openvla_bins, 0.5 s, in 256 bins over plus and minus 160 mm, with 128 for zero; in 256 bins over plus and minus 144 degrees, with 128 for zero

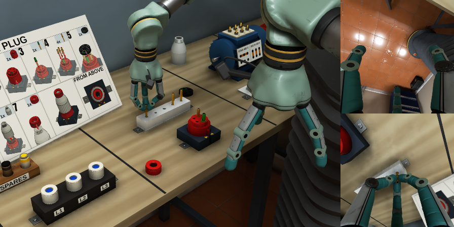R -69 -24 1279, -2 85 53, -94 -19 28, 5, tips 0 -10 146, 9 5 146, -9 5 146. L 162 51 725, -1 85 53, -7 -53 85, 142, tips 0 82 147, 71 -41 147, -71 -41 147. Camera 729, 2 -85 -53

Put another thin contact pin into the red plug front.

128 120 123 128 128 128 14 128 134 124 120 123 121 136 124 121 128 128 128 128 128 128 255 128 128 128 128 128 128 128 128 128
